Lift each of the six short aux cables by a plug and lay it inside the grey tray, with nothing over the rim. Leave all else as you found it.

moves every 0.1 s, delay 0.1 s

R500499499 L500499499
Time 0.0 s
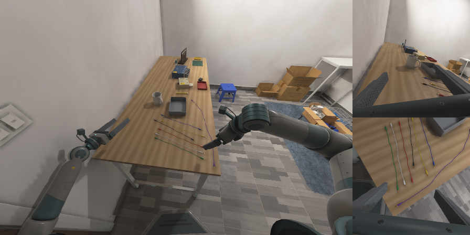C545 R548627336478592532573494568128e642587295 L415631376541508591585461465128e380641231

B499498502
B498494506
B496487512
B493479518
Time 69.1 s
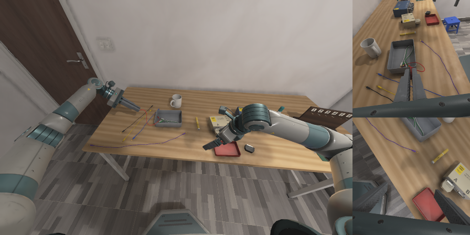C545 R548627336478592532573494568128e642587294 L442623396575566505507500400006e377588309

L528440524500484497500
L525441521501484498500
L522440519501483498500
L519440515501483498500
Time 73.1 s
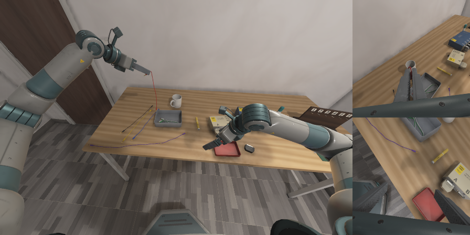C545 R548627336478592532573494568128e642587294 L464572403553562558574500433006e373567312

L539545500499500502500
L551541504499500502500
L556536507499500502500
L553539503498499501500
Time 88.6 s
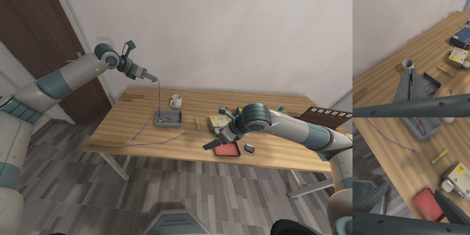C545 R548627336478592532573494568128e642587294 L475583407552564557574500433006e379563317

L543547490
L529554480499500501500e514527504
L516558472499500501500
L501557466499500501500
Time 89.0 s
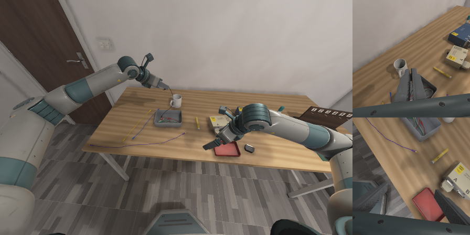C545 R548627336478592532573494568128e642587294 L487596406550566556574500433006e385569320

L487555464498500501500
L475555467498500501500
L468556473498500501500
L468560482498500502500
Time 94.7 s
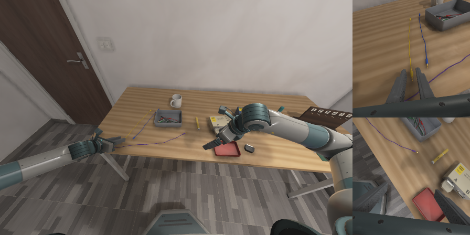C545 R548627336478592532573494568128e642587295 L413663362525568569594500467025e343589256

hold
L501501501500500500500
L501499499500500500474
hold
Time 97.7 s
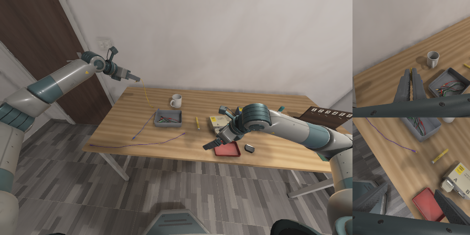C545 R548627336478592532573494568128e642587294 L441585425543563565584500445006e369562310

L519450485502507499500
L521457480501507499500
L522465477500507499500
L523472477500507499500
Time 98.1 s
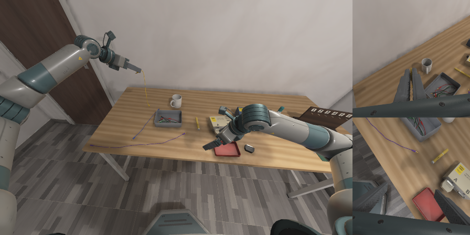C545 R548628336478592532573494568128e642587294 L447571420548562562579500439006e370556311

L523480476500506500500
L523487476500505500500
L523492476500504500500
L522496477500504500500
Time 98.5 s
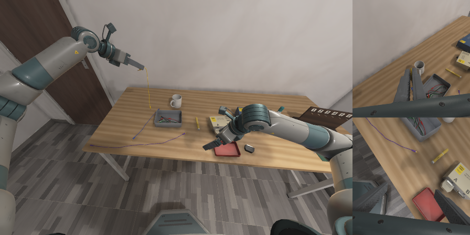C545 R548628336478592532573494568128e642587294 L454566414551562560576500435006e370554311

L521498478
L519499481
L515499484
L510499489500501500500
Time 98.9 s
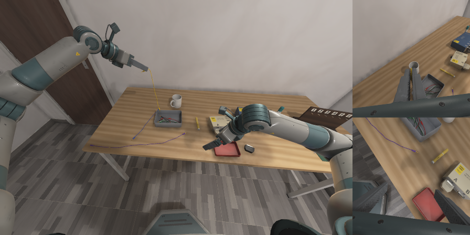C545 R548628336478592532573494568128e642587294 L461566407553562558574500433006e369554310

L506499493
hold
hold
hold
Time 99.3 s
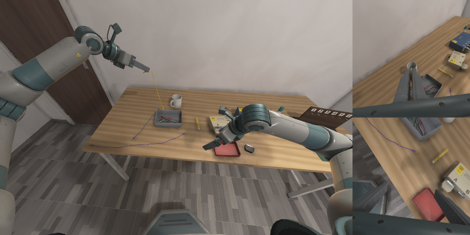C545 R548628336478592532573494568128e642587294 L462566406553562558574500432006e369554311

hold
hold
hold
hold
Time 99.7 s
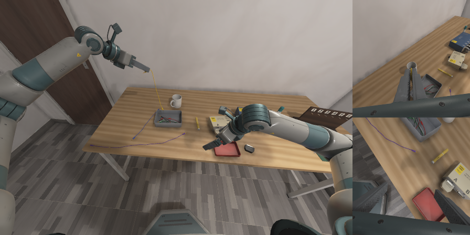C545 R548628336478592532573494568128e642587294 L462566406553562558574500432006e369554311

hold
hold
hold
hold
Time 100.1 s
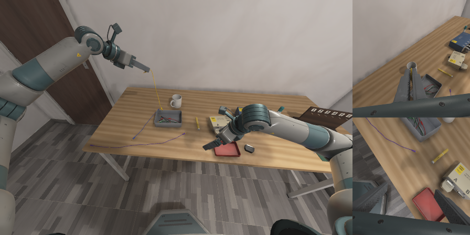C545 R548628336478592532573494568128e642587294 L462566406553562558574500432006e369554310

hold
hold
L500505499
L501512499499500501500
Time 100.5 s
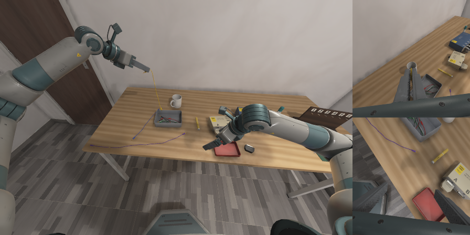C545 R548628336478592532573494568128e642587294 L462566406553562558574500432006e369554311

L504526499
L511537501499500501500
L525542504499500501500
L539541508499500501500
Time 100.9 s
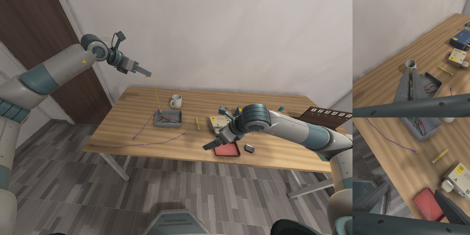C545 R548628336478592532573494568128e642587294 L465576406553563557574500432006e371559312

L552536509499500502500e537514527
L557534507e539512527
L553538499499500502500
L543546490
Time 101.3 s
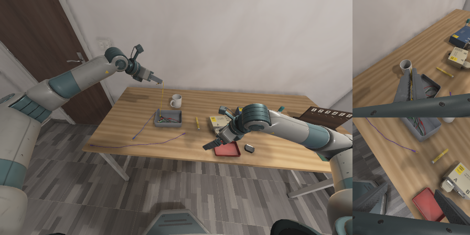C545 R548627336478592532573494568128e642587294 L481587409551565556574500432006e381562319

L530554480498500501500
L517559473498500501500
L502557467498500501500
L488556465
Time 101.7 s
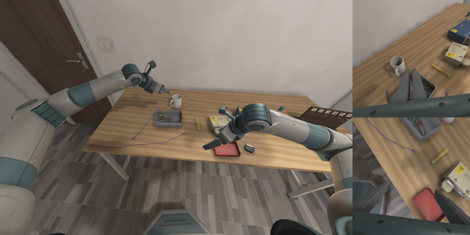C545 R548627336478592532573494568128e642587294 L489605402550567555574500432006e384572319

L476554467498500501500e474527475
L469555473e473524473
L468558482498500502500
L472562491
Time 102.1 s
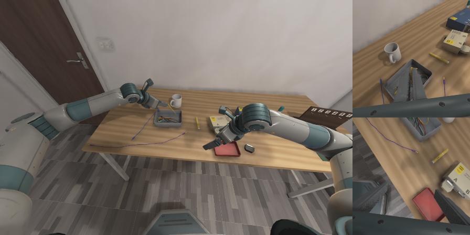C545 R548627336478592532573494568128e642587294 L481622394549568554574500433006e376580311

L477564501
L481564512
L488560525e514523501
L494554535
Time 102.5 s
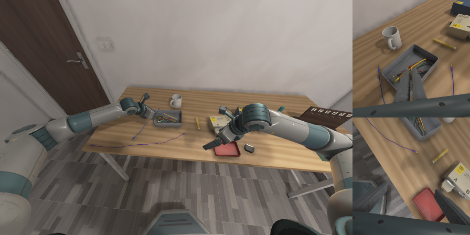C545 R548627336478592532573494568128e642587295 L475642396549569553574500432006e376589307

L501546539
L506539536
L507529527
L507520518
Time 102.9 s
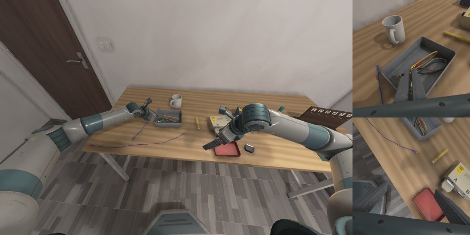C545 R548627336478592532573494568128e642587294 L476656407549569553573500432006e384594311

hold
L502504504500500500519
L501500501
hold
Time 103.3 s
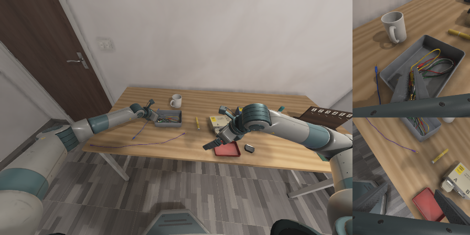C545 R548627336478592532573494568128e642587294 L477659410549569553574500432025e387595313

hold
hold
hold
hold
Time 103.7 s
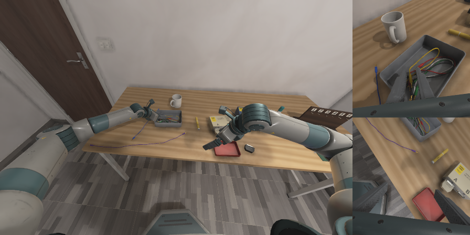C545 R548627336478592532573494568128e642587294 L477659410549569553574500432025e387595313

hold
hold
hold
hold
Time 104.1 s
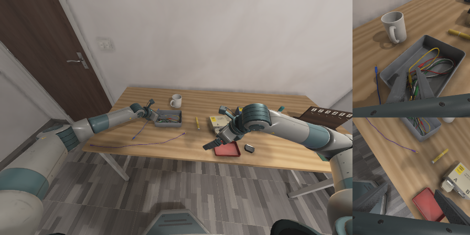C545 R548627336478592532573494568128e642587294 L477659410549569553574500432025e387595313

hold
hold
hold
hold
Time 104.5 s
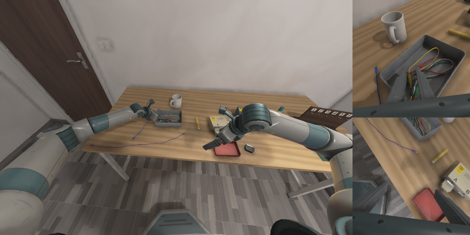C545 R548627336478592532573494568128e642587294 L477659410549569553574500432025e387595313

hold
hold
hold
hold
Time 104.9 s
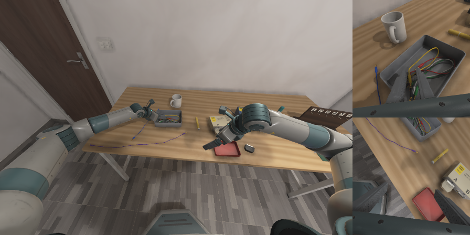C545 R548627336478592532573494568128e642587294 L477659410549569553574500432025e387595313

hold
hold
hold
hold
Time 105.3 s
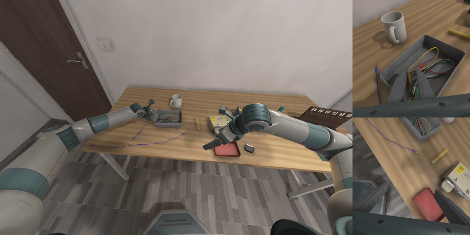C545 R548627336478592532573494568128e642587294 L477659410549569553574500432025e387595313

hold
hold
hold
hold
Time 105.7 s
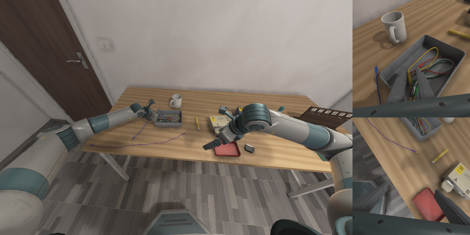C545 R548627336478592532573494568128e642587294 L477659410549569553574500432025e387595313

hold
hold
hold
hold
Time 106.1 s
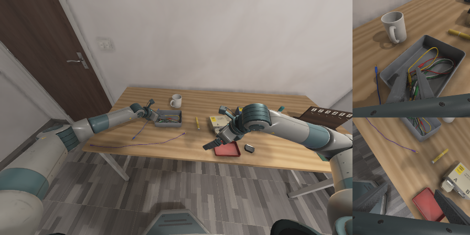C545 R548627336478592532573494568128e642587294 L477659410549569553574500432025e387595313

hold
hold
hold
hold
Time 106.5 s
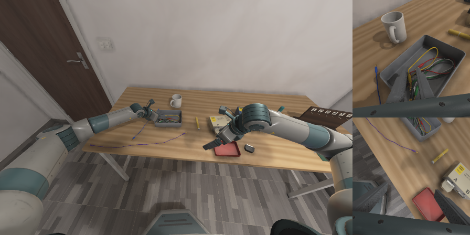C545 R548627336478592532573494568128e642587294 L477659410549569553574500432025e387595313

hold
hold
hold
hold
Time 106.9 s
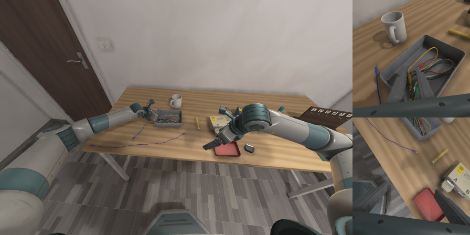C545 R548627336478592532573494568128e642587294 L477659410549569553574500432025e387595313

hold
hold
hold
hold
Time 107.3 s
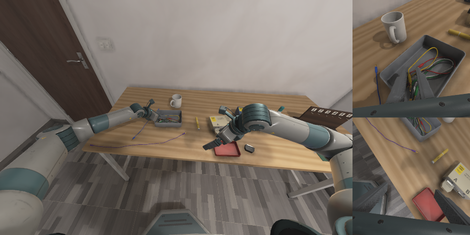C545 R548627336478592532573494568128e642587294 L477659410549569553574500432025e387595313

hold
hold
hold
hold
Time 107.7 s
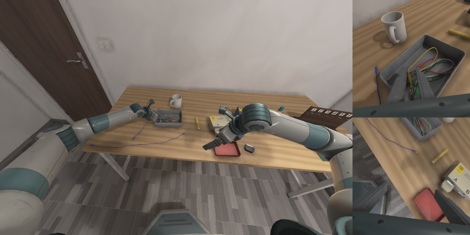C545 R548627336478592532573494568128e642587294 L477659410549569553574500432025e387595313

hold
hold
hold
hold
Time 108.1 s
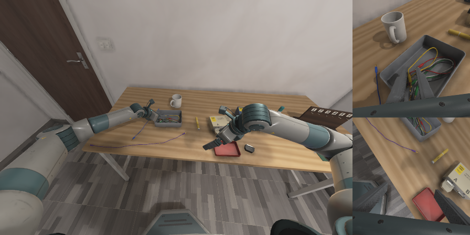C545 R548627336478592532573494568128e642587294 L477659410549569553574500432025e387595313

L495492494
L490484488
L482472480
L476464473
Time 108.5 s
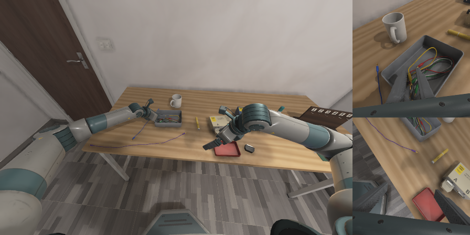C545 R548627336478592532573494568128e642587294 L475655408549569553574500432025e383593311

L469464467500499500500e460481478
L465470462500497500500e458484472
L459481457500495500500e456489465
L455490453500493500500
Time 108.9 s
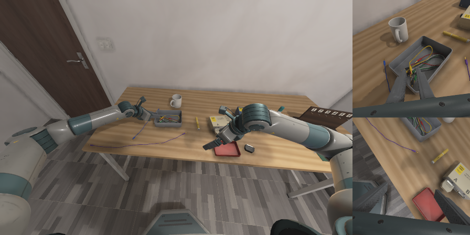C545 R548627336478592532573494568128e642587294 L464646397547569555576500434025e370588303

L451496449500492500500
L449499448500492500500
L448500447500492499500
L449502447500492499500
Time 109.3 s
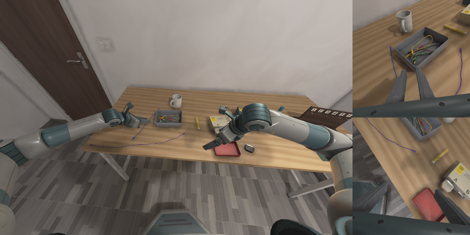C545 R548627336478592532573494568128e642587294 L449645382542569559581501441025e356588287

L449507447501492499500e464490442
L450513448501492500500
L452519451501492500500
L457521455500493500500
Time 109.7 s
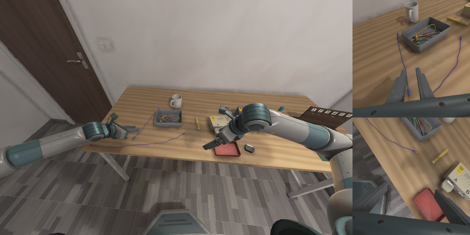C545 R548627336478592532573494568128e642587295 L433648366537568563586501449025e346585268

L466519464500494500500
L476514474500496500500
L486507485
hold
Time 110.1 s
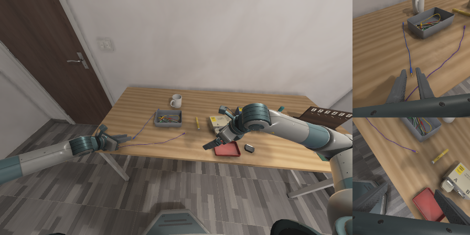C545 R548627336478592532573494568128e642587295 L424653357534568565589500453025e341583258

hold
L500500498
hold
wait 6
L506506509
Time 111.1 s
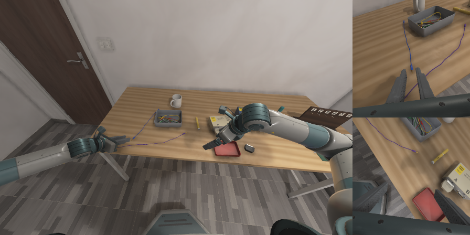C545 R548627336478592532573494568128e642587295 L423654356534568565589501454025e341583257

L511513519500500499500
L516522528501500499500
L517527530e519527527
L514525525e517523523
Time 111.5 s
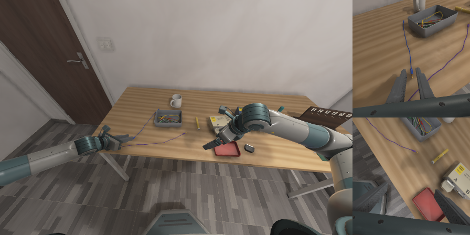C545 R548627336478592532573494568128e642587295 L427659363534568565589500454025e345589263

L510519518e514517518
L506511510e508510510
hold
hold
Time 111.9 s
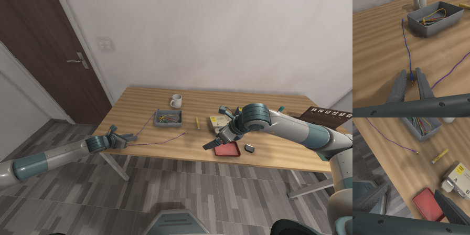C545 R548627336478592532573494568128e642587295 L429665368534567566589500454025e348593267

L501500499500500500475
hold
hold
hold
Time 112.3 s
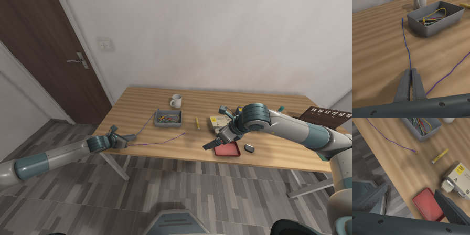C545 R548627336478592532573494568128e642587295 L430665368534567566589500454006e348594267

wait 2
L502493503
L504485509
L508471519
L513459528
L517450537e510483536
